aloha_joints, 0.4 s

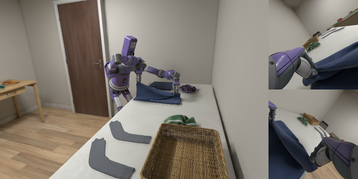R joints 154 11 -98 122 -95 109 -44, 427 -5 954, 10 -10 -99, 85 -51 13, 0, tips 14 44 123, 21 49 125, 5 50 127, -12 47 122. L joints 101 36 -49 57 90 -50 -35, 745 205 860, 27 -24 -93, -73 58 -36, 0, tips 16 -36 124, 22 -49 125, 3 -47 125, -12 -47 122. Torso joints 288. Base. Camera 1892 -884 1393, -84 46 -30, 49 87 -5
[1.771, 0.622, -0.850, 0.996, 1.579, -0.878, -0.619, 0.00, 0.016, -0.036, 0.124, 0.022, -0.049, 0.125, 0.003, -0.047, 0.125, -0.012, -0.047, 0.122, 2.685, 0.187, -1.703, 2.137, -1.663, 1.894, -0.764, 0.00, 0.014, 0.044, 0.123, 0.021, 0.049, 0.125, 0.005, 0.050, 0.127, -0.012, 0.047, 0.122, 0.288, 0.000, 0.000, 0.000]

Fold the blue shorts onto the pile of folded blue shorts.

[1.714, 0.613, -0.773, 0.939, 1.696, -0.889, -0.797, 0.00, 0.020, -0.074, 0.103, 0.018, -0.024, 0.112, 0.005, -0.036, 0.118, -0.012, -0.048, 0.122, 2.662, 0.014, -1.777, 2.113, -1.649, 1.892, -0.607, 0.00, 0.020, 0.077, 0.103, 0.018, 0.025, 0.112, 0.005, 0.035, 0.118, -0.012, 0.048, 0.122, 0.289, 0.000, 0.000, 0.000]
